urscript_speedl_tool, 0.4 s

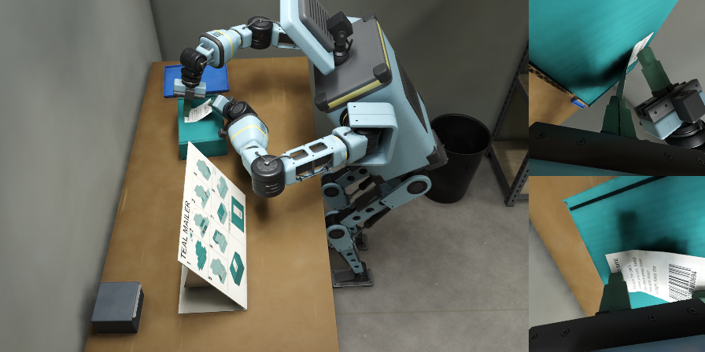R -329 1229 1454, -24 95 -20, 96 26 8, 0. L -232 1202 1465, -60 35 72, -58 -81 -8, 0. Base. Camera 1323, -3 74 68, 100 4 0

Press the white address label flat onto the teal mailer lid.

speedl(in_tool([0.000, 0.001, 0.002, 0.00, 0.00, 0.00]), a=5) # right
rq_move(254) # right
speedl(in_tool([-0.015, 0.000, -0.013, -0.01, 0.00, -0.01]), a=5) # left
rq_move(225) # left
set_base([0.000, 0.000, 0.000])
